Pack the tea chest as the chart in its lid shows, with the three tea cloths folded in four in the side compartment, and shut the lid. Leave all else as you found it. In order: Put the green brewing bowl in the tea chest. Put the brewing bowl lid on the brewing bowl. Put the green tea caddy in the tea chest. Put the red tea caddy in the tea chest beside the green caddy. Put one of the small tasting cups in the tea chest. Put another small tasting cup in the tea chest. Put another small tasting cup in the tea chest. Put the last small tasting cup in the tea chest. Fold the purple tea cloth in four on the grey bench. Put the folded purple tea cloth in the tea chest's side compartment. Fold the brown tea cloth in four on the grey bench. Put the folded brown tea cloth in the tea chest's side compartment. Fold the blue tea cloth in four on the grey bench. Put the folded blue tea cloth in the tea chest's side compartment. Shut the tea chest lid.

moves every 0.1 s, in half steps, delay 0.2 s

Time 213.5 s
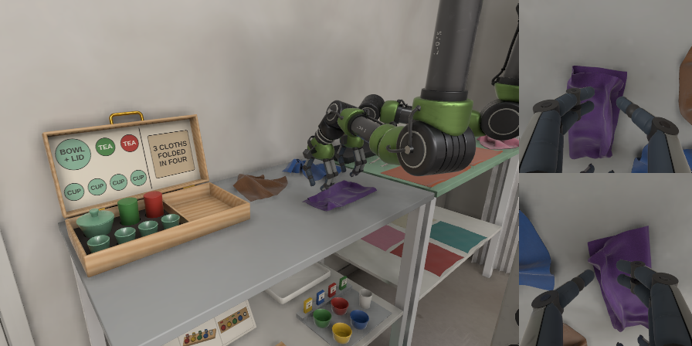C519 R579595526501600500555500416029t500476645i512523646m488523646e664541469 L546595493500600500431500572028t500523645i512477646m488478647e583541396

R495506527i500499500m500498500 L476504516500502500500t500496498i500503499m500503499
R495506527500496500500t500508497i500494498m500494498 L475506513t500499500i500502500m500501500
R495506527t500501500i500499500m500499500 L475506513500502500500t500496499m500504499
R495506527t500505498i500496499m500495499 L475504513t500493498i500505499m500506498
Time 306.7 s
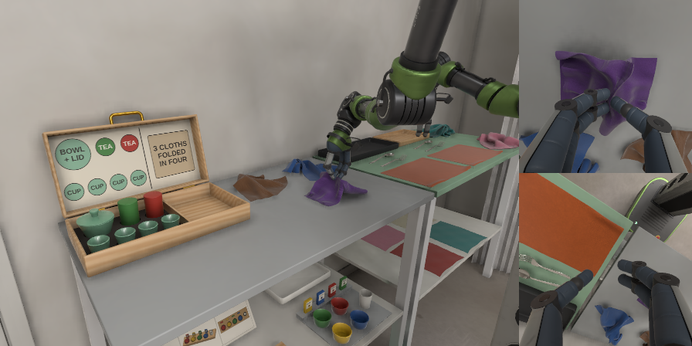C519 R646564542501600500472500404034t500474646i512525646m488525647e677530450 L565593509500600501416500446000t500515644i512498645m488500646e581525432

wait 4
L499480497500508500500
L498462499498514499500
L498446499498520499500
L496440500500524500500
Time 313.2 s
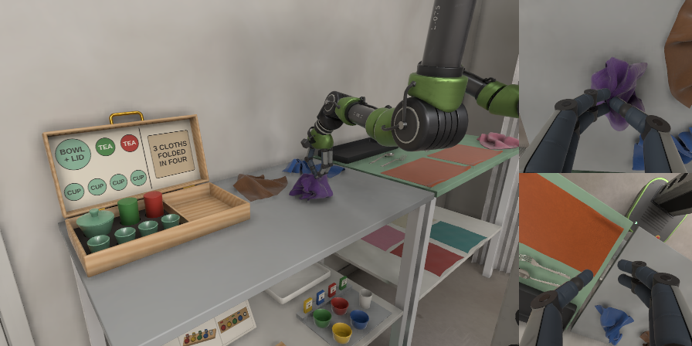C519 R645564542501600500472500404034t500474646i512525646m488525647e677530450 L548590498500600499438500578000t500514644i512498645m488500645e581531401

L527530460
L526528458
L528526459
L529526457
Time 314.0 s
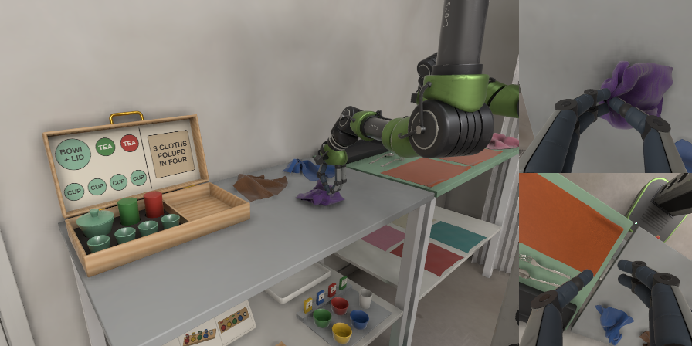C519 R645564542501600500472500404034t500474646i512525646m488525647e677530450 L556599486500600499438500578000t500514644i512498645m488500645e584531390

L519516469
hold
L505504492
hold
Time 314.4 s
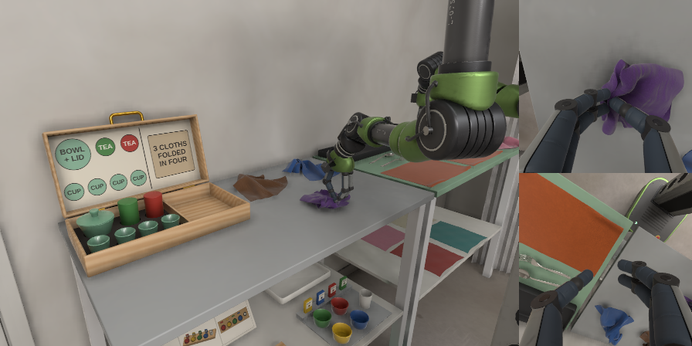C519 R645564542501600500472500404034t500474646i512525646m488525647e677530450 L560602481500600500438500578000t500514644i512498645m488500645e584530384

hold
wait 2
L502502497
L503506495
L503510495
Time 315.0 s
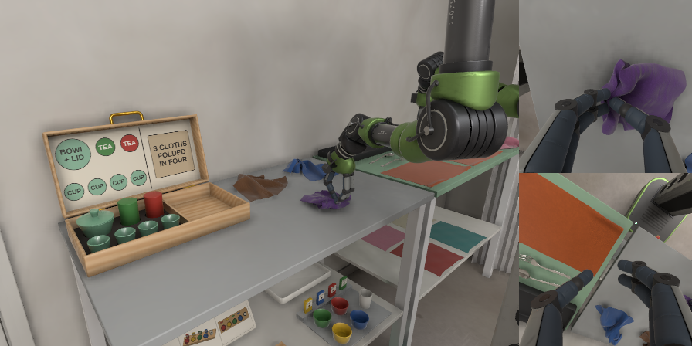C519 R645564542501600500472500404034t500474646i512525646m488525647e677530450 L560603480500600499438500578000t500514644i512498645m488500645e585530383

L503510495
L502508497
L502504497
hold
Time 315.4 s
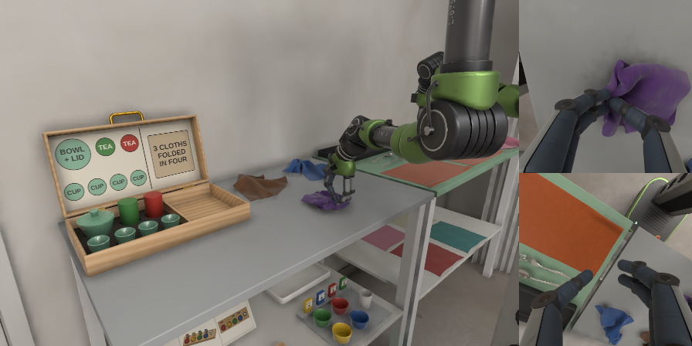C519 R645564542501600500472500404034t500474646i512525646m488525647e677530450 L561604480500600499438500578000t500514644i512498645m488500645e584530383

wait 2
Lt500481490m500514492
Lt500488494i500505496m500505496
Lt500503499i500488500m500487500
Lt500513501i500482501m500475501
Lt500516503i500478502m500476502
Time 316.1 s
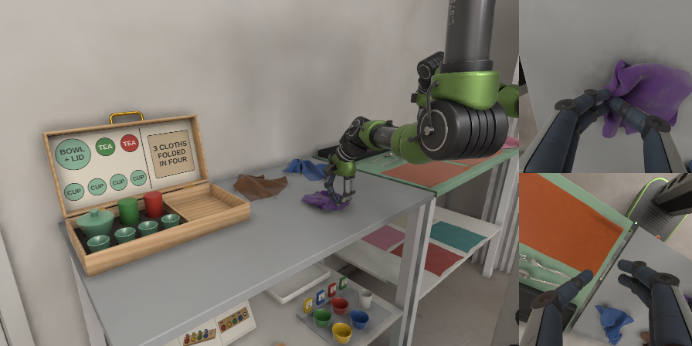C519 R645564542501600500472500404034t500474646i512525646m488525647e677530450 L561605480500600499438500578000t500513644i512498645m488499645e584530383

Li500481502m500481502
Lt500506501i500489501m500491501
Lt500501500m500497500
Li500499500
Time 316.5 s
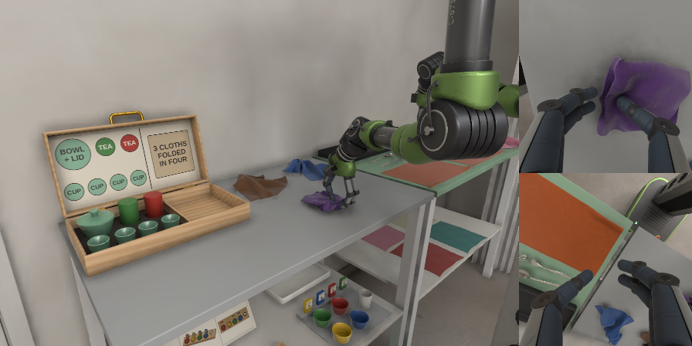C519 R645564542501600500472500404034t500474646i512525646m488525647e677530450 L561605480500600499438500578035t500528646i512476647m488475647e584530383

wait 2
R484506492500492500500t500497500i500502500m500503500 L501490498
R467512489500484500500 L501480498
R452518482500476500500 L501474498
R448520482501474503500t500499500 L501470498503500499500
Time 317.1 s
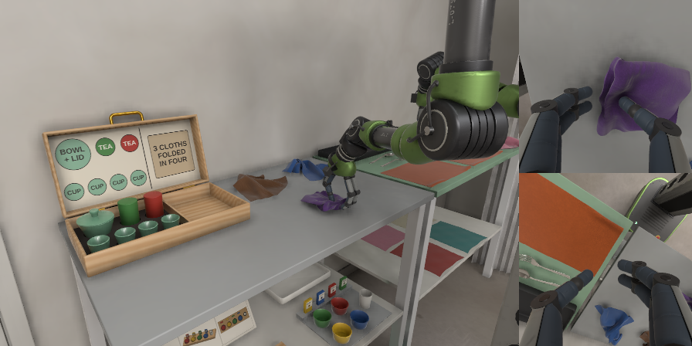C519 R645564542501600500472500404035t500473646i512525646m488525647e677530450 L561605480500600499438500578037t500528646i512473647m488474647e584530383

R445520482501474503500i500501500 L501472498
R445520482501474503500 L501470498
R445520482499472502500 L501470498
R446520481500472500500 L500470500
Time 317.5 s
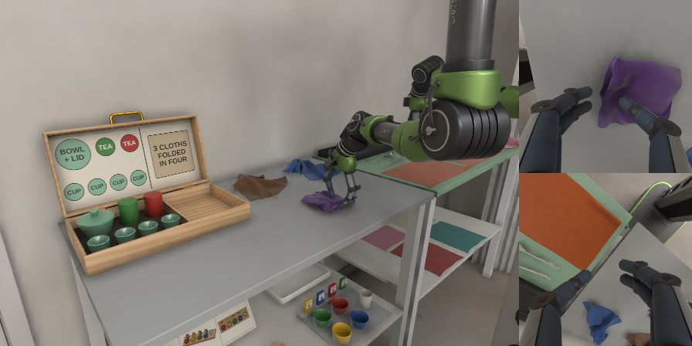C519 R637567539500600500485500401039t500471646i512527647m488528647e679529451 L561600480500600500438500578037t500528646i512473647m488474647e585530382

R445520482500472500500 L497472501
R446520481502474501500 L495472504
R445520482501474503500 L491476506
R446522481501474503500 L486482510
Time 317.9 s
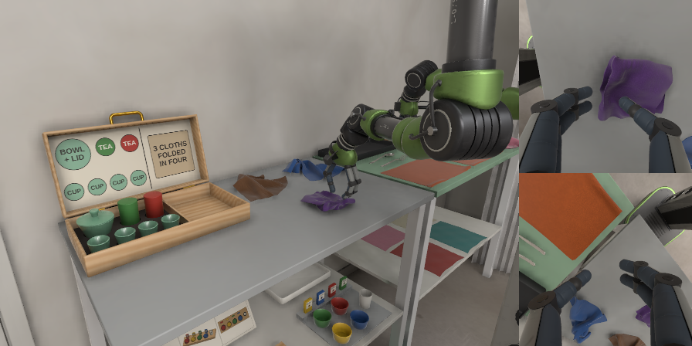C519 R627571536501600500503500400040t500471646i512528647m488528647e680530453 L560595480500600501438500578037t500528646i512473647m488474647e585530381

R446522481499476502500 L483488516
R446524481499476502500 L481492516500498500500
R446524481499478502500 L479496518
R446526481500478500500 L479496518
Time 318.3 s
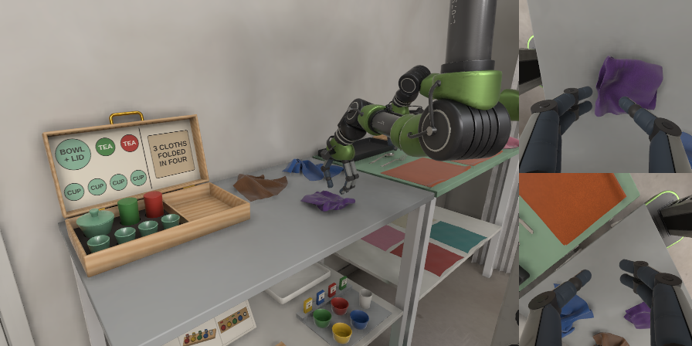C519 R619574534500600500515500401040t500471646i512528647m488528647e680530454 L559593482500600501438500578037t500528646i512473647m488474647e585530383

R449526480500480500500 L479498518500498500500
R449526480500478500500 L478496517
R449524480501478503500 L479498518
R449524480501478503500 L481496516
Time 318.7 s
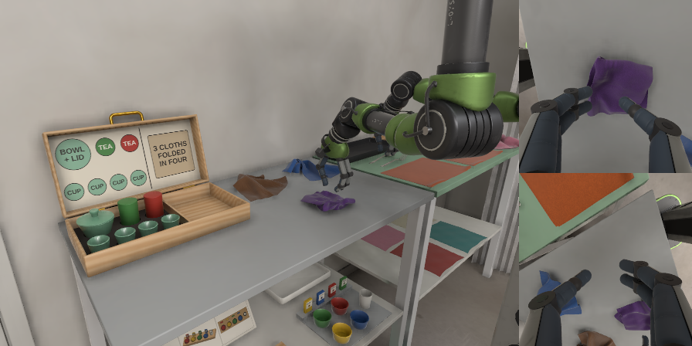C519 R610578531500600500527500404040t500471646i512528647m488528647e679530457 L555592485500600500437500578037t500528646i512473647m488474647e585530387

R447524479499480502500 L479496518
R447524479500480500500 L478496517500498500500
R449524480500480500500 L479498518
R449526480500478500500 L479498518
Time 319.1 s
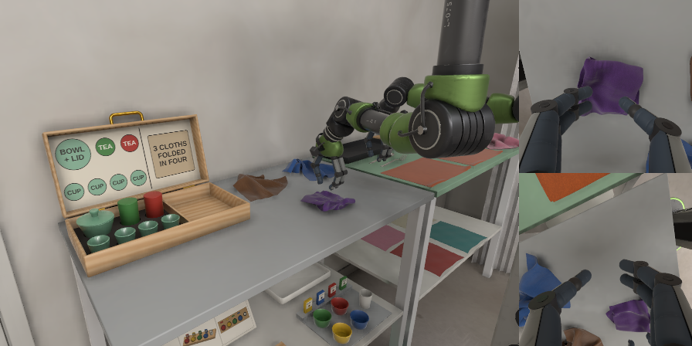C519 R601583528500600500540500408040t500471646i512528647m488528647e676531460 L551592488500600500437500577037t500528646i512473647m488474647e584531391

R449526480499478502500 L479498518
R447526479499478502500 L481498516500498500500
R449524480499478502500 L479496518
R451522481502480501500 L481496516
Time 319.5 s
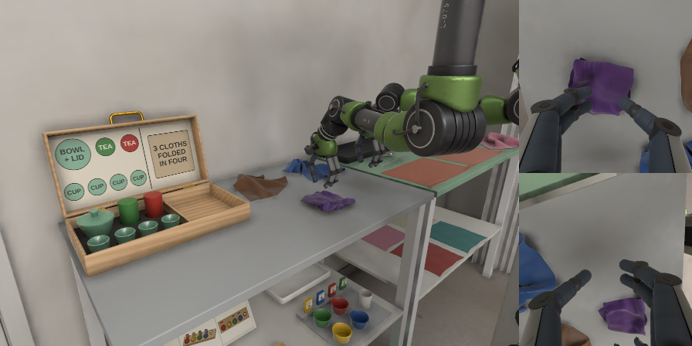C519 R593587525500600500549500413040t500471646i512528647m488528647e674531463 L548592491501600500436500577037t500528646i512473647m488474647e583531394

R464516487502486501500 L486498510
L492498505
hold
hold
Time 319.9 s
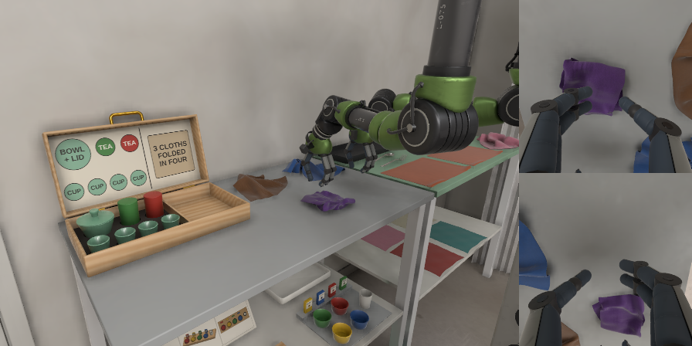C519 R585591523500600500558500419040t500471646i512528647m488528647e670531465 L545591494501600500435500576037t500528646i512473647m488474647e582531398

hold
hold
hold
L518502486502500501500
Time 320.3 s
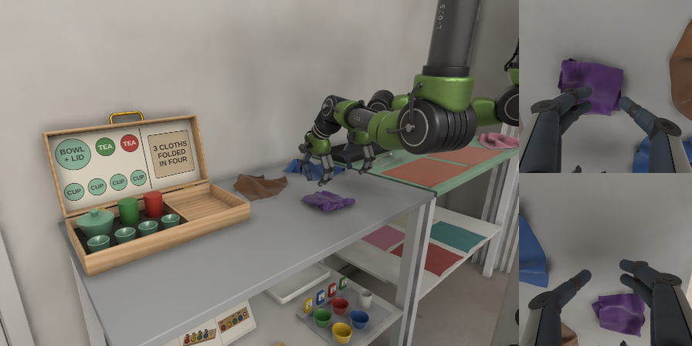C519 R584591522500600500559500419040t500471646i512528647m488528647e670531465 L545591494501600500435500576037t500528646i512473647m488474647e582531398

L537506471502500504500
L554508458
L560510453502498504500
L560510453503498502500
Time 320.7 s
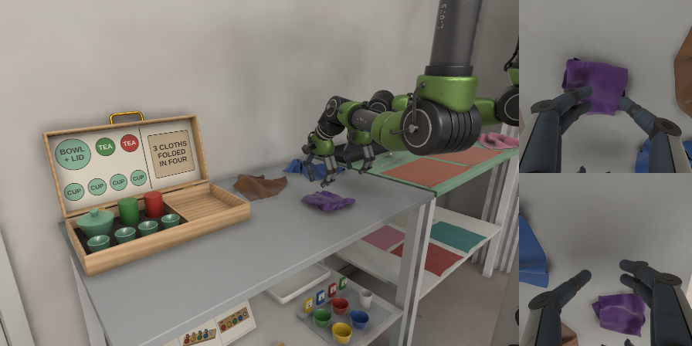C519 R584591522500600500559500419040t500471646i512528647m488528647e670531465 L549592491499600501435499576037t500528646i512473647m488474647e583531393

L559516454
L550528461502500501500
L541544469502500501500
L527560479
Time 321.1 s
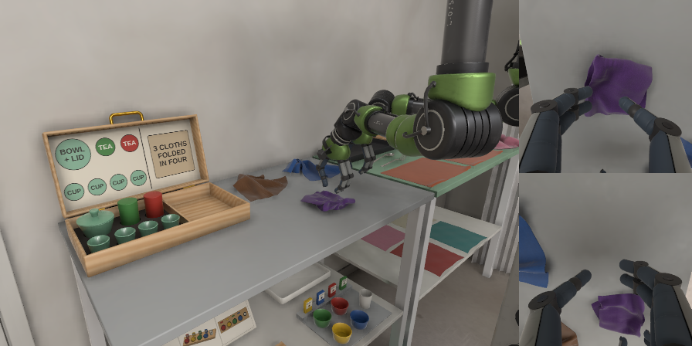C519 R584591522500600500559500419040t500471646i512528647m488528647e670531465 L557594484498600502435497576037t500528646i512473647m488474647e584530386

L515564488
L507548493
hold
hold
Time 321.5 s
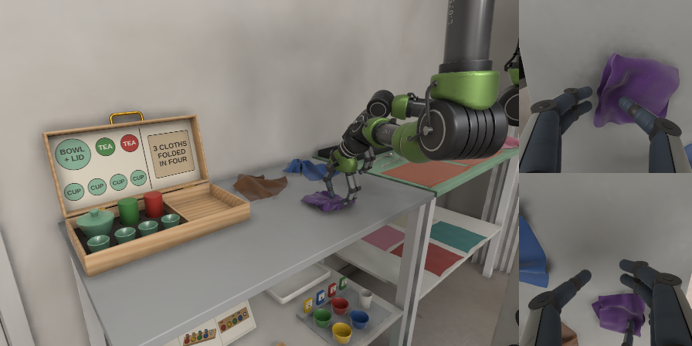C519 R584591522500600500559500419040t500471646i512528647m488528647e670531465 L561603481498600503435496576037t500528646i512473647m488474647e584530382

L501502498
hold
hold
hold
L501500498
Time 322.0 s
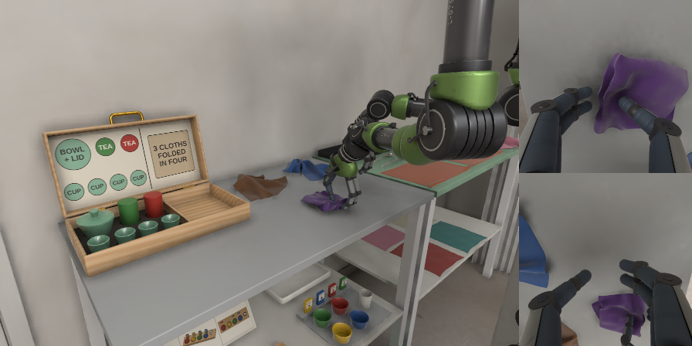C519 R584591522500600500559500419040t500471646i512528647m488528647e670531465 L561605481498600503435496576037t500528646i512473647m488474647e584530383

hold
L501502498
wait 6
L503502499t500495500i500505500m500505500
L503506499
Lt500495500i500505500m500505500
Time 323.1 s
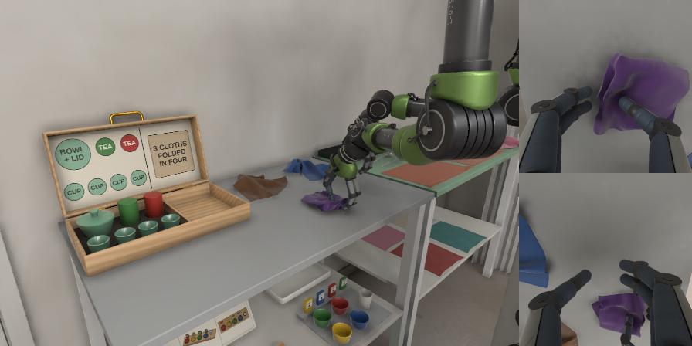C519 R584591522500600500559500419040t500471646i512528647m488528647e670531465 L561606481498600503435496576037t500528646i512473647m488474647e584530383

Lt500495500i500506500m500505500
Lt500495500i500506500m500505500
Lt500495500i500506500m500505500
Lt500495500i500506500m500505500
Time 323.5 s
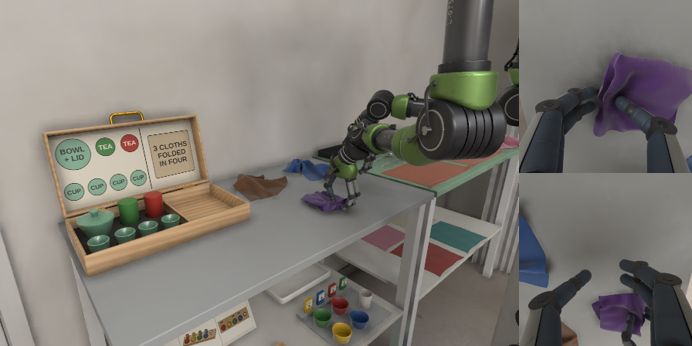C519 R584591522500600500559500419040t500471646i512528647m488528647e670531465 L561606481498600503435496576026t500522646i512479647m488479647e584530383

Lt500495500i500506500m500505500
Lt500495500i500506500m500505500
Lt500494500i500506500m500505500
Lt500494500i500506500m500505500
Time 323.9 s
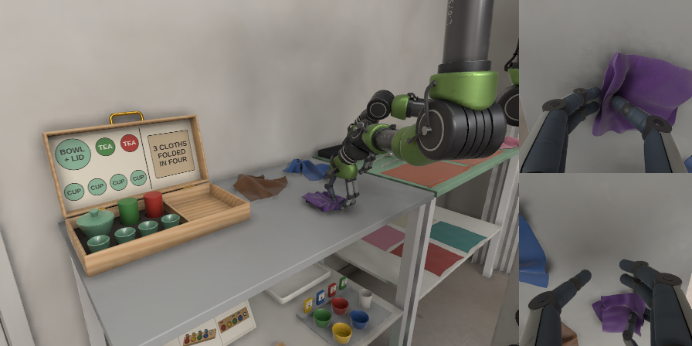C519 R584591522500600500559500419040t500471646i512528647m488528647e670531465 L561607481498600503435496576013t500516646i512487647m488485647e584530383

Lt500494500i500506500m500505500
Lt500494500i500506500m500506500
Lt500493499i500507499m500506499
Lt500497499i500508499m500507500
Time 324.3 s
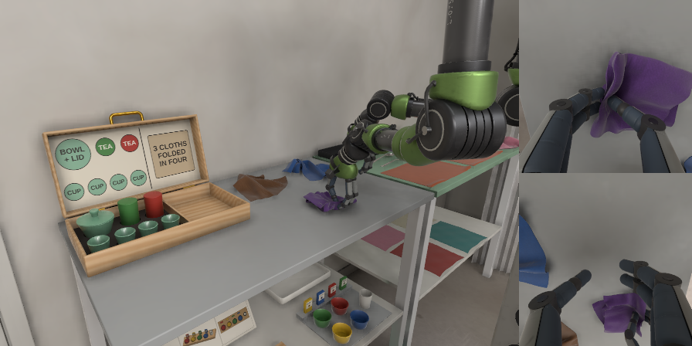C519 R584591522500600500559500419040t500471646i512528647m488528647e670531465 L561607481498600503435496576004t500511646i512491648m488490647e584530383

Li500505498m500507499
Lm500508499
Lt500490496i500508496m500506497
Lt500481492i500515494m500511494
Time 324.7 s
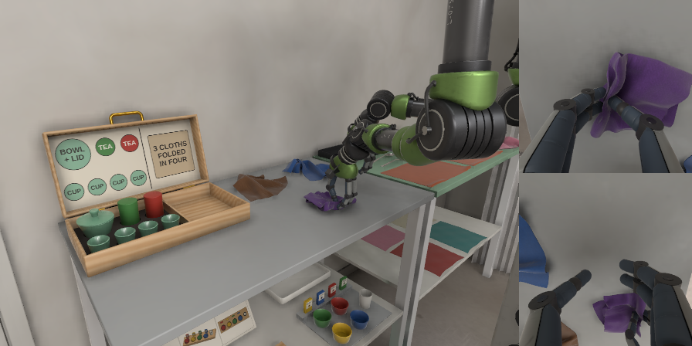C519 R584591522500600500559500419040t500471646i512528647m488528647e670531465 L561606481498600503435496576002t500512647i512493649m488493648e584530383

Lt500474486i500521490m500517490
Lt500472484i500523488m500519489
Lm500519490
Lt500473485
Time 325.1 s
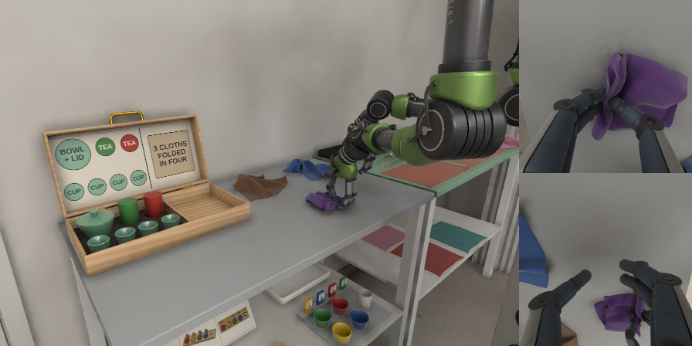C519 R584591522500600500559500419040t500471646i512528647m488528647e670531465 L561607481498600503435496576000t500511647i512494648m488495647e584530383

L497490501
L493472507498500499500
L490456513
L488446516497500498500
L487444518497502498500
L484442518497502498500
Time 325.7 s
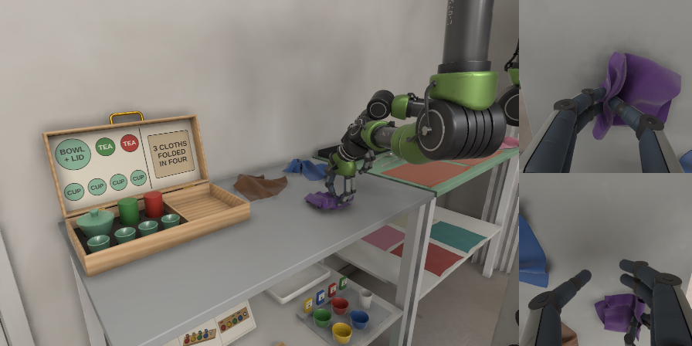C519 R584591522500600500559500419040t500471646i512528647m488528647e670531465 L560603482498600502435497576000t500511647i512494648m488495647e584530384

L483442520497502498500
L482444522
L481444523
L480448525
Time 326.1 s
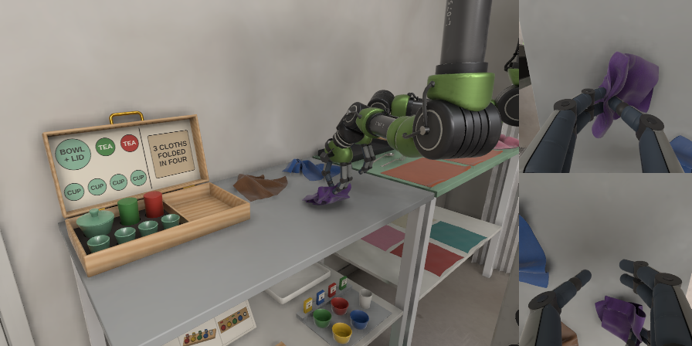C519 R584591522500600500559500419040t500471646i512528647m488528647e670531465 L558593486500600500435499576000t500511647i512494648m488495647e584530388

L479448527
L480448528
L480446525
L481444523
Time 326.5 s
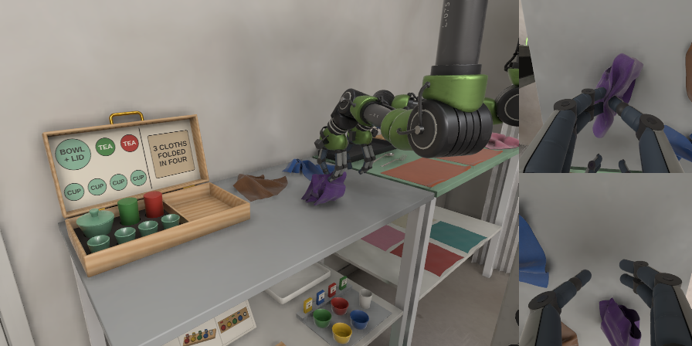C519 R584591522500600500559500419040t500471646i512528647m488528647e670531465 L555586489500600500435500576000t500511647i512494648m488495647e584531391

L483444520
L486442519
L489442514
L490438513
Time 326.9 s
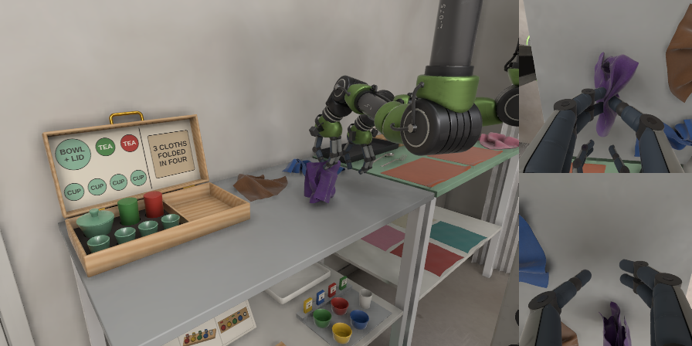C519 R584591522500600500559500419040t500471646i512528647m488528647e670531465 L551576494500600500436500576000t500511647i512494648m488495647e582531397

L492438509
L492438509
L493448507
L497466505
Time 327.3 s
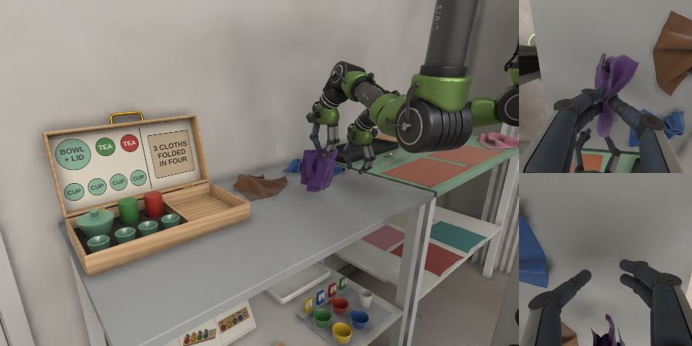C519 R584591522500600500559500419040t500471646i512528647m488528647e670531465 L549568496500600500435500576000t500511647i512494648m488495647e582531400

hold
hold
hold
hold
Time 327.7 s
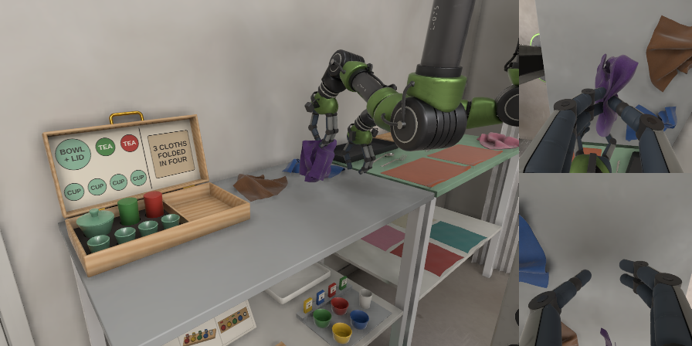C519 R584591522500600500559500419040t500471646i512528647m488528647e670531465 L548562497500600500435500576000t500511647i512494648m488495647e581531403

hold
hold
hold
hold
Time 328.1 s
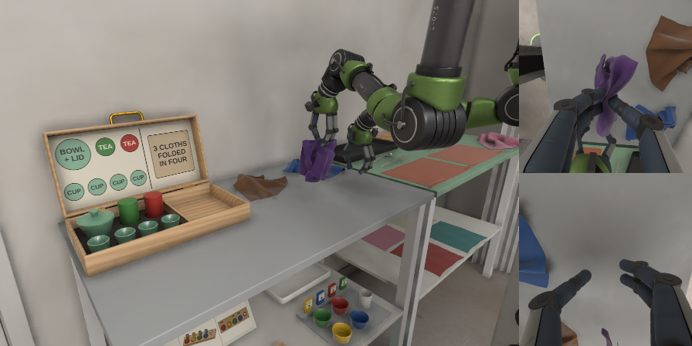C519 R584591522500600500559500419040t500471646i512528647m488528647e670531465 L549561497500600500436500576000t500511647i512494648m488495647e581531404

hold
hold
hold
hold
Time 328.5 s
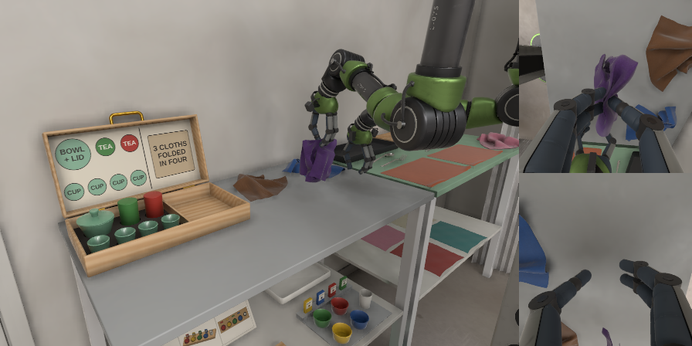C519 R584591522500600500559500419040t500471646i512528647m488528647e670531465 L549561497500600500436500576000t500511647i512494648m488495647e581531404

hold
hold
hold
hold
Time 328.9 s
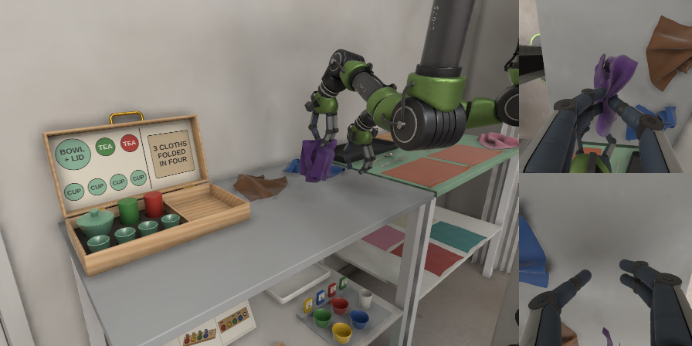C519 R584591522500600500559500419040t500471646i512528647m488528647e670531465 L549561497500600500436500576000t500511647i512494648m488495647e581531404

hold
B500503500
B500512500
B500524500
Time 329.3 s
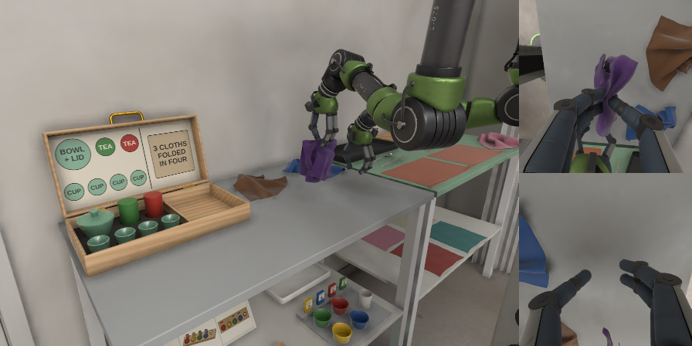C519 R584591522500600500559500419040t500471646i512528647m488528647e670531465 L548561497500600500435500576000t500511647i512494648m488495647e580531403

B499536501
B499545501
B499553501
B500559501
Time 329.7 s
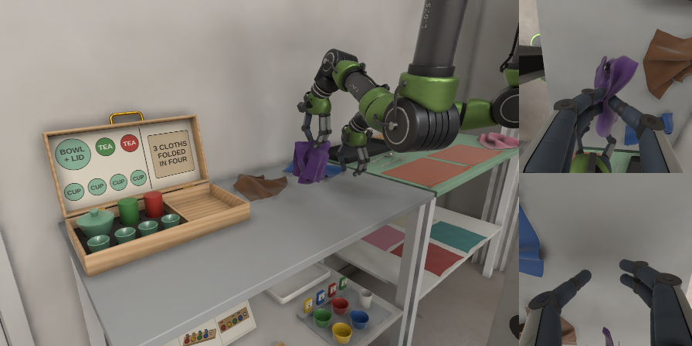C519 R573591514500600500559500420040t500471646i512528647m488528647e659531457 L538561488500600500435500576000t500511647i512494648m488495647e570531394

B499562502
B499562501
B499560501
B500556501
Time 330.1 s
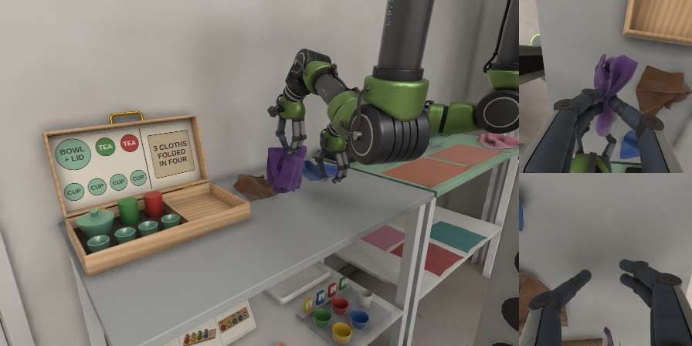C519 R555591499500600500560500420040t500471646i512528647m488528647e643531445 L519562473500600500435500576000t500511647i512494648m488495647e555531382

B500550501
B500541501
B499531501
B499519501
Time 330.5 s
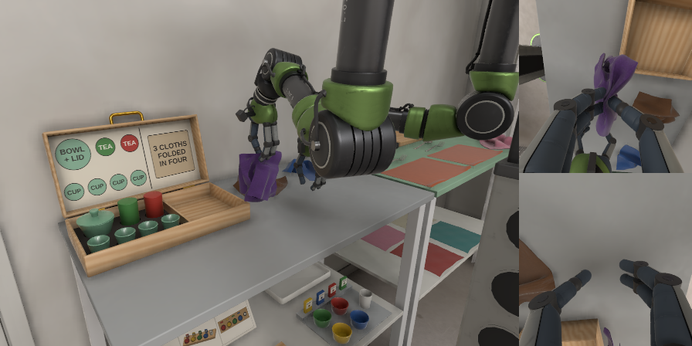C519 R536591484500600500560500420040t500471646i512528647m488528647e624531430 L500561458500600500435500576000t500511647i512494648m488495647e536531367

hold
hold
hold
hold
